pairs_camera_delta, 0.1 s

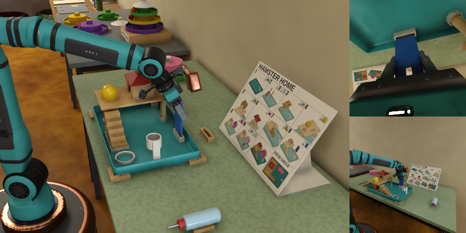R 18 -14 1323, 41 72 56, -33 -45 83, 59. Base. Camera 739, 0 -88 -48

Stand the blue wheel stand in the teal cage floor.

position x=+0 y=+2 z=+1 rotation rx=+0.5 ry=+0.0 rz=+0.1 grip=-13 | base forward=+0 left=+0 turn_left=+0.0
